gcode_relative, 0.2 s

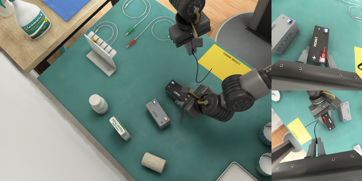R 604 -13 1027, 6 17 -98, 94 -34 0, 7. L 693 31 842, 1 -64 -77, -100 -2 0, 43. Camera 951 251 1831, -15 -35 -92, -69 71 -15

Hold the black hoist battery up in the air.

T1 G91 G1 X0.0 Y0.0 Z0.0 A0.0 B0.0 C0.0 S0.4
T2 G91 G1 X-2.9 Y0.0 Z15.4 A0.1 B0.3 C-1.0 S32.8
